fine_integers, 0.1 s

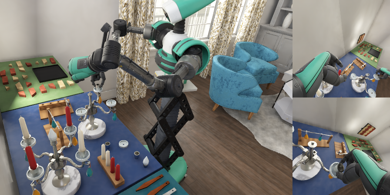R 468 -53 262, 2 5 -100, 94 -33 0, 12, tips 13 27 124, 17 65 125, 6 45 63, -10 43 56, -22 41 51. L 551 371 552, -13 -68 -72, -98 18 0, 14, tips 15 -26 124, 16 -68 126, 6 -43 74, -10 -40 66, -21 -39 59. Base. Camera 562 1089 891, -29 -80 -52, -95 29 9
46773,-5303,26234,-25386,-18022,-682,1239,1347,2719,12376,1654,6459,12516,640,4457,6256,-1011,4303,5597,-2183,4132,5096,55138,37146,55172,15796,-19059,6416,1432,1483,-2623,12414,1561,-6770,12567,647,-4339,7388,-987,-4015,6611,-2147,-3905,5932,0,0,0

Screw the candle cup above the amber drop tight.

46753,-5383,26254,-25843,-17385,-707,9,2135,6003,11042,2109,3255,11020,642,4464,6255,-1023,4331,5576,-2129,4089,5131,55097,37072,55219,15798,-19063,6414,1489,1499,-2594,12416,1550,-6753,12562,566,-4358,7381,-988,-4019,6624,-2126,-3906,5935,5,1,-4
